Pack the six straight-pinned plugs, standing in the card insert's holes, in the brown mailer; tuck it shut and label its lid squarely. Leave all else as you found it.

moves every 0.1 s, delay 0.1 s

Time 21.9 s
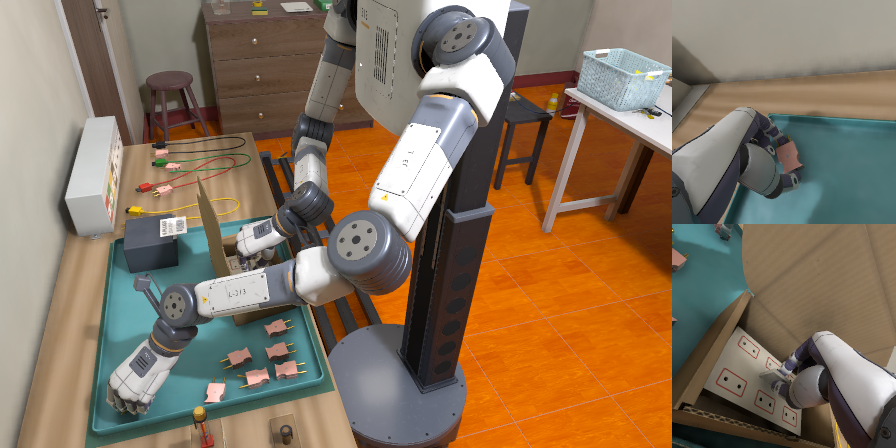C536 R449680463478595521405484473000t516538624i517555626m506545563r490543556l478542551e481638544 L407689388480597517562500578023t515480624i515427626m506456575r490460566l479461560e507607387

Rt500489500i499511499m500500502r500499502l500499501 Lt500498500i500504499m500500499
Rt499484500i498516499m500497504r500496503l501498505 Lt500493499i501509499m500500498r500500498l500500498
Rt499489500i498512500m500499507r500499505l500499503 Lt501487497i502513497m500500497r500500497
Rm500500506r500499504l501499506 Lt501486497i502514497m500500497l501500497
Rm500500506r500501505l501499504 Lt501485497i501514497m500500497r500500497
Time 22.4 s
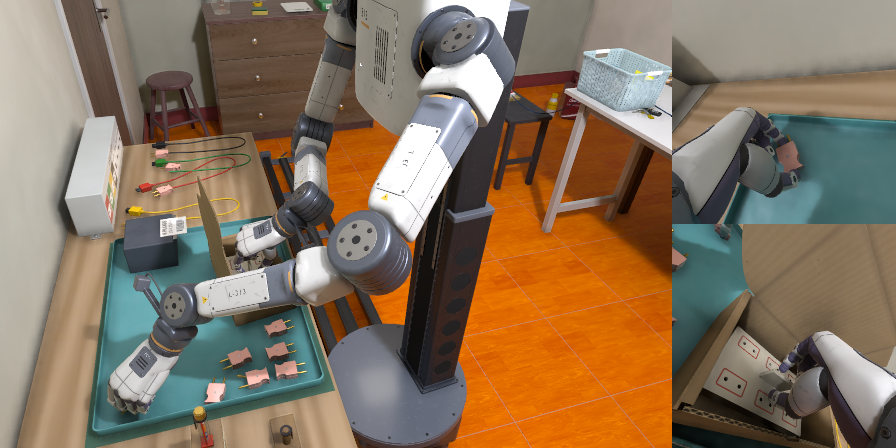C536 R449680463478595521405484473018t516524624i516570625m506543567r490540559l478540554e481638544 L407689388480597517562500578021t515479624i515430625m506457573r490460564l479461559e507607387

Rm500500505r500499505 Lm500500497r500500497l501499497
Rr500499504l500500502 Lm500500497
Rr500500502l500500501 Lm500500497r500500497l500500498
Rr500500501 Lm500500497l500500498
Lm500500497r500499497l500500498
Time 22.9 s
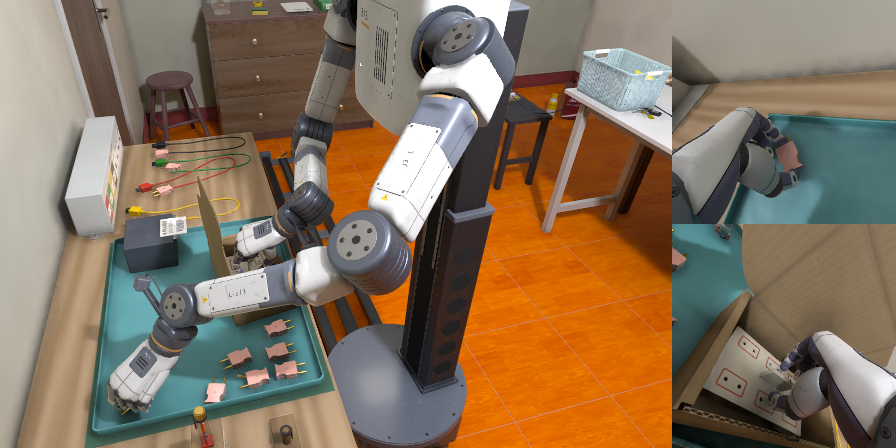C536 R449680463478595521405484473020t515523624i515571626m506543574r490540565l479539559e481638544 L407689388480597517562500578021t515479624i515430625m506456567r490460560l479460555e507607387

R500495499500499501500t500498500i500501500
R500486497501496502500 Lm500500497l500499498
R499481494502492504500 L500498500
R499482491504487505500 L501494500m500499498r499499499
R500486489505484507500 L503489501501501500500
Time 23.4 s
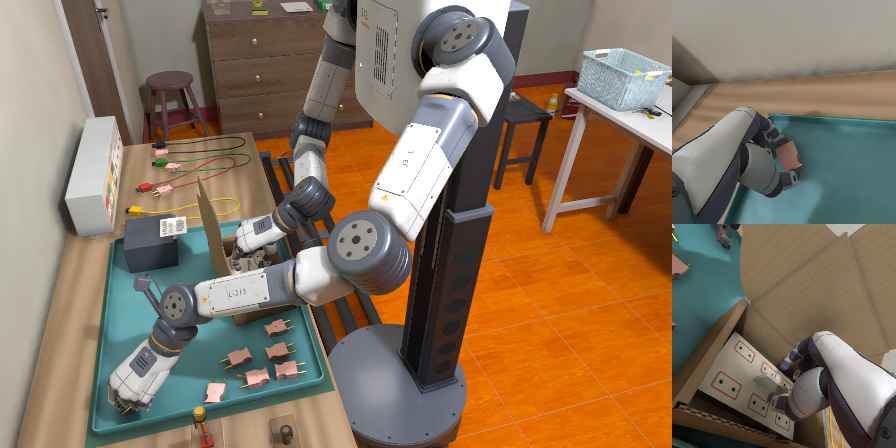C536 R449676462475595521407482467022t515521624i515572626m506543574r490540566l479539559e480638544 L407689388480597517562500578021t515479624i514430625m506456564r491459557l479459552e507607387

R502490488505482507500 L506486503502501499500
R505493488505482508500e485494502 L512486505504501497500r500499499l500499499
R507494488504482508500 L517487507506502495500
R509495488503482508500 L521489507506503494500
R510496489503482508500 L524491508507503493500e512488485
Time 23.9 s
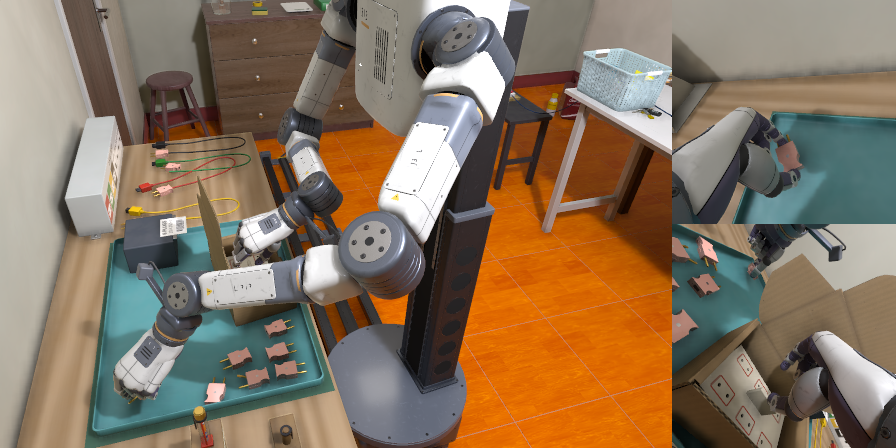C536 R450670455455588518426475437022t515521624i515572626m506543574r490540566l479539559e472635545 L413682391485596523564492577021t515479624i514430625m506455563r490458556l478458551e513602381

R511495489503482508500 L525492508507503492500e513487485
R513495489503482508500 L525492508507503492500e513488487
R514495489503482508500 L525493508506503492500e513490489
R514495488503482509500 L525492508506503492500e512490490
R514496488502483509500 L525492508505503492500e511491490
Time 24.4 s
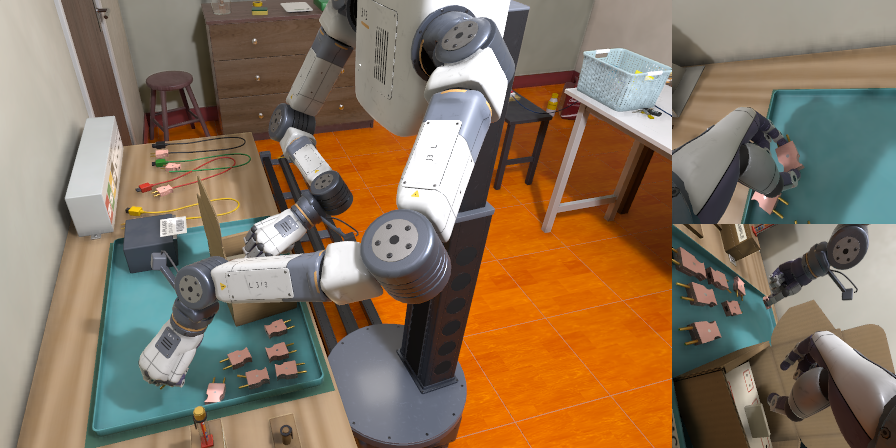C536 R455668450440580507451470418022t515521624i515572626m506543574r490540566l479539559e468633546 L425678395497595533565477572021t515479624i514430625m506455563r490458556l478458551e518598375

R514495488502483509500 L524491509505503492500e510491491
R514495489502482509500 L523490510506503492500
R513493488502482509500 L522489511506503492500
R512494488502482509500 L522489513505503491500
R510494488502483509500e484489496 L521489514505503491500
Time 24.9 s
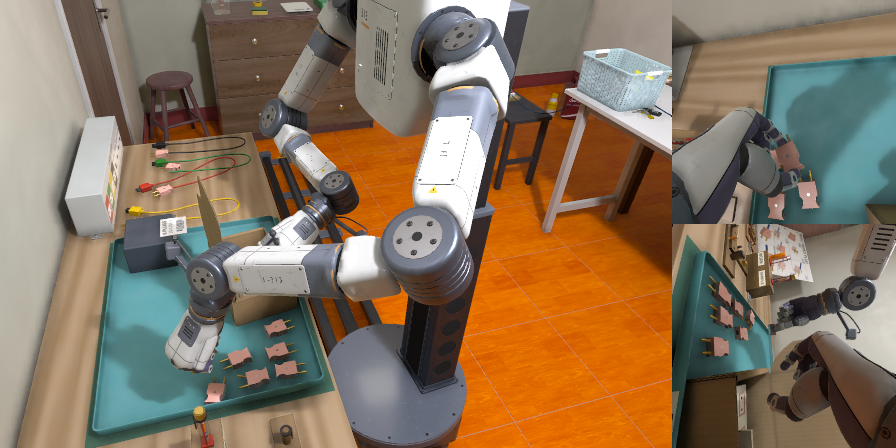C536 R462664442428568488487469406022t515521624i515572626m506543574r490540566l479539559e462629545 L439673400513590542564460565021t515479624i514430625m506455563r490458556l478458551e524593370

R508495488503483509500 L519489514505503492500
R507495487503482509500 L518489515506503492500
R505495487503482509500 L517489518506504492500
R504495487503482509500 L517489519506504492500
R502495487503483509500 L516489519505503492500
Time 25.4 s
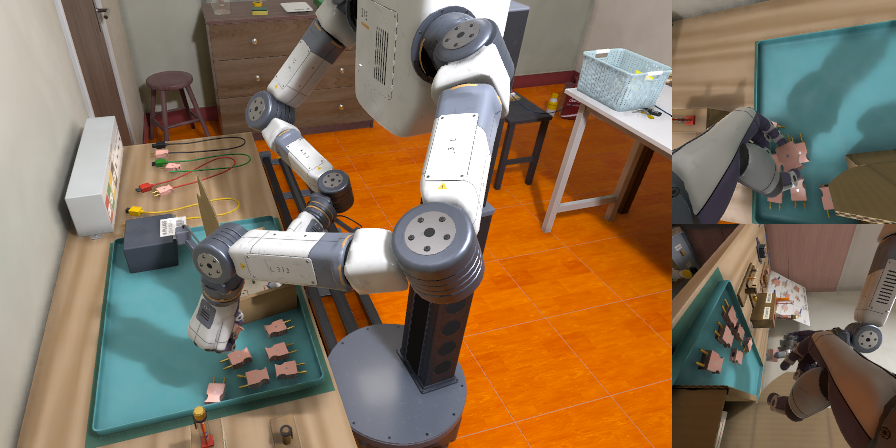C536 R466661436424558470518474405022t515521624i515572626m506543574r490540566l479539559e455624544 L448667407527584548561447559021t515479624i514430625m506455563r490458556l478458551e526591369

R502495487503483509500e481480492 L515490518505502492500
R501495487503483509500 L513492516505502493500
R501495487504483508500 L511493513504502495500t500486497i503515497r500499500
R501496489504485507500 L509494510504502496500
R502495492502488506500 L508495507503501496500
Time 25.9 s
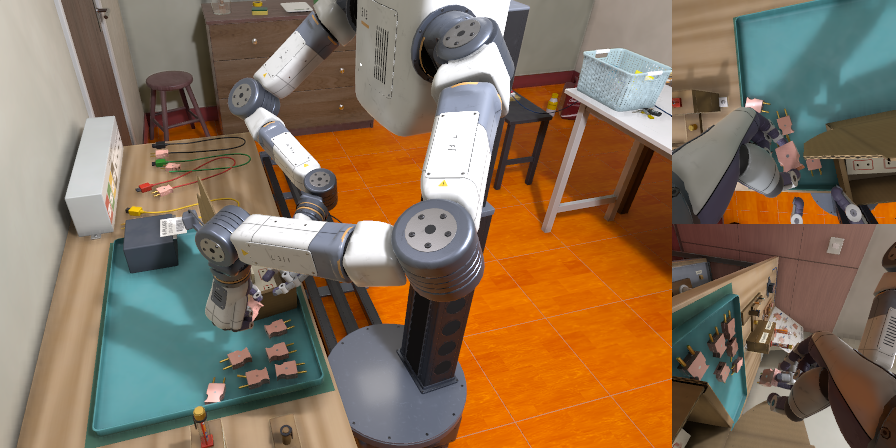C536 R467658428428548451548485414022t515521624i515572626m506543574r490540566l479539559e446615540 L456663416539576553557436551021t515479624i515430625m506455563r490458556l478458551e526590369

R502497495501492504500 L506497504502501497500
L503498502
hold
hold
hold
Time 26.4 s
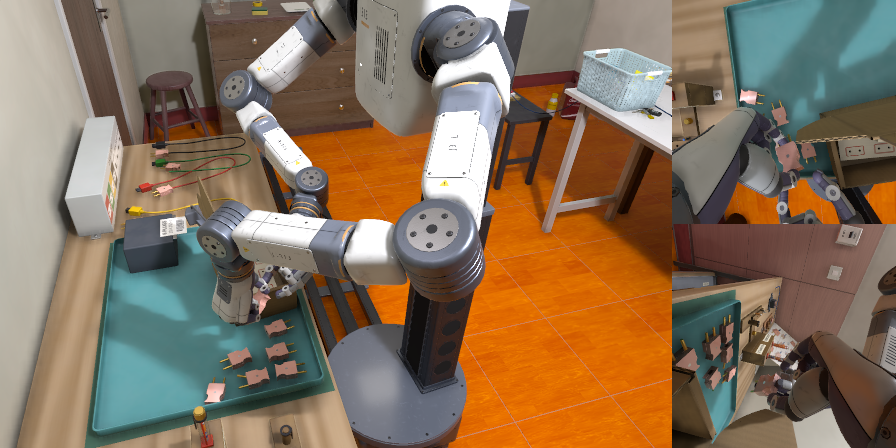C536 R467657426431545443559490420022t515521624i515572626m506543574r490540566l479539559e443611538 L459661418542573554555432548021t514479624i516430626m506455563r490457556l478458551e526590368

R496503496501501500500
R491506492501502501500
R490506490501502501500
R492505492501501501500t500505500i500494500
R494504494501501501500 Lt502486497i501514496
R496503496i500494500
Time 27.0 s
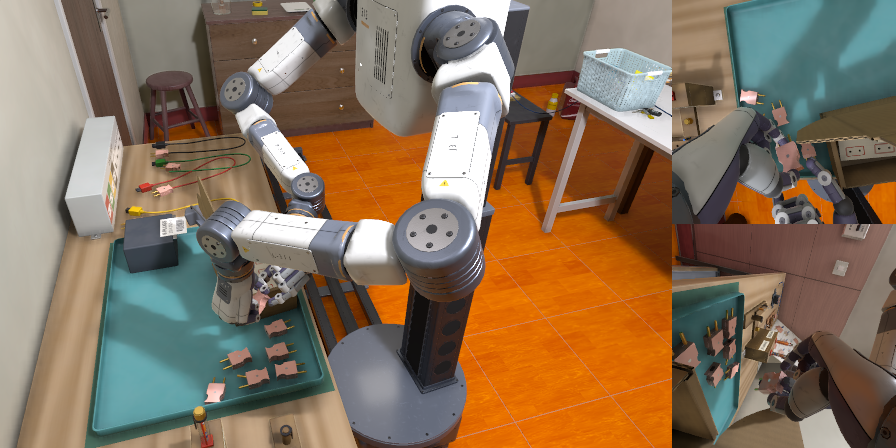C536 R463659422429545446558492419019t515523624i516570626m506543574r490540566l479539559e444611535 L459661418542573554555432548021t514479624i516430626m506455563r490457556l478458551e526590368

R498502498t500504500i500494500
Rt500504500i500494500e498497497
Ri500493500
Rt500504500i500499499
Rt500503499i501494498
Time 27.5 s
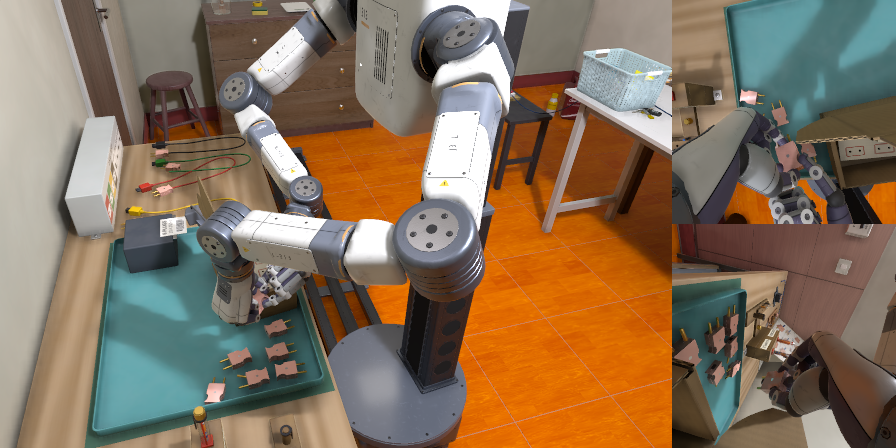C536 R463660421429545446557492418010t516528624i515563626m506543574r490540566l479539559e443610534 L459661418542573554555432548021t515478624i515430625m506455563r490457556l478458551e526590368

Rt500510497i502488496m500500498r500500498l500500498
Rt501515495i503482494m500500497r500500497
Rt501516495i503482494m500500497l501500497
Rm500500497r500500497
Rm500500497r500500497l501501498
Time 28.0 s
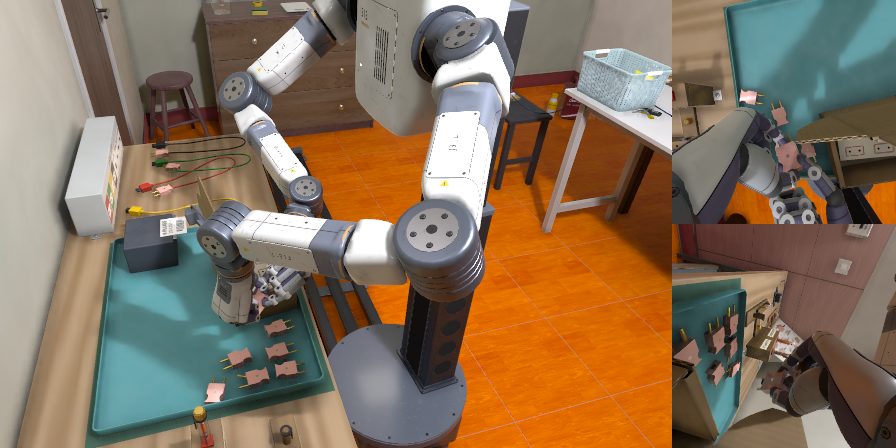C536 R463660421429545446557492418007t516530624i516561625m506544571r490540563l479539557e443610534 L459661418542573554555432548021t514479624i516430625m506455563r490457556l478458551e526590368

Rm500500497l500500498 Lt503486497i501514497
Rm500500497r500500497l500500498
hold
Rm500500497r500501497l500501498 Lt502493499i501507499
Lt499500500i501500500
